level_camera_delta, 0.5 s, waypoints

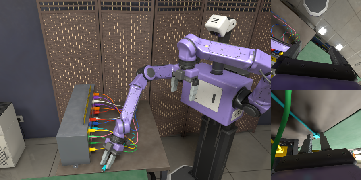R -138 799 731, -39 80 -46, 77 1 -64, 29. L 214 412 778, 0 100 0, 59 0 -81, 94. Camera 821, 1 46 89, 100 -1 0

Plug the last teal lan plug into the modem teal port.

R500503500500500499471 L501500500
